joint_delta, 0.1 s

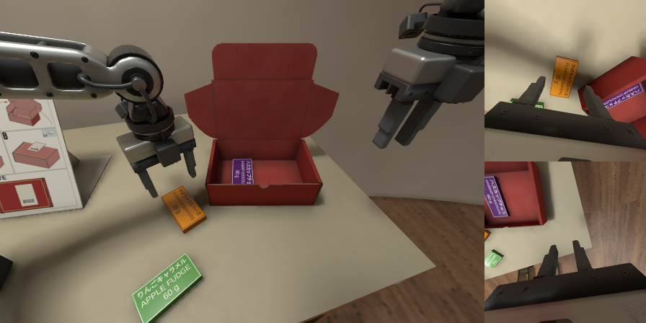R joints 121 70 -90 120 -66 109 -126, 327 -288 205, 1 0 -100, 0 -100 0, 30. L joints 113 27 -110 105 -72 77 -79, 411 81 84, 0 0 -100, 49 -87 0, 74. Torso joints 277. Base. Head -10 42. Camera 122 -14 377, 73 -13 -67, -17 -99 0

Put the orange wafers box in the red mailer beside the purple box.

R499501499502499499500500 L476493467509469457510498 T501 B500500500
